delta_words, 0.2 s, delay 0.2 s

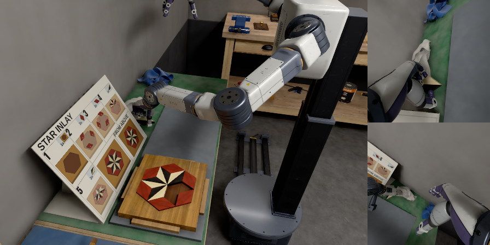R -3 268 1090, 0 100 0, -98 0 19, 96, tips 15 -12 123, 21 106 124, 4 106 125, -13 107 122, -28 104 102. L -141 682 957, -14 99 -7, 46 1 -89, 23, tips 17 -20 107, 17 -73 107, 6 -43 67, -9 -40 60, -21 -40 54. Camera 711, 2 58 82, 100 -4 0

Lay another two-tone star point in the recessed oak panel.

R right 1 near 1 tipaway 0 L right 7 up 17 near 7 cw 1 close 15t501490497i502509497m501500497r500499497l500499498
